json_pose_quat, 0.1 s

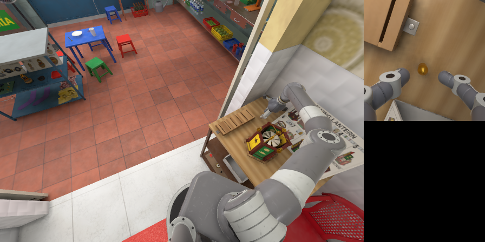R 809 -125 51, 8 12 -99, 96 -28 5, 42, tips 0 -34 176, 30 124 157, 0 31 178, -30 122 160. Base. Camera 23 184 926, 47 22 -86, 41 -91 -1
{"arm": {"position": [0.809, -0.125, 0.051], "rotation": [0.022, -0.796, -0.601, -0.069], "gripper": 0.042, "thumb": [0.000, -0.034, 0.176], "index": [0.030, 0.124, 0.157], "middle": [0.000, 0.031, 0.178], "ring": [-0.030, 0.122, 0.160]}, "base": [0.000, 0.000, 0.000]}

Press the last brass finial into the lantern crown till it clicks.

{"arm": {"position": [0.810, -0.123, 0.040], "rotation": [0.021, -0.796, -0.601, -0.070], "gripper": 0.034, "thumb": [0.000, -0.029, 0.176], "index": [0.030, 0.125, 0.157], "middle": [0.000, 0.027, 0.178], "ring": [-0.030, 0.126, 0.156]}}
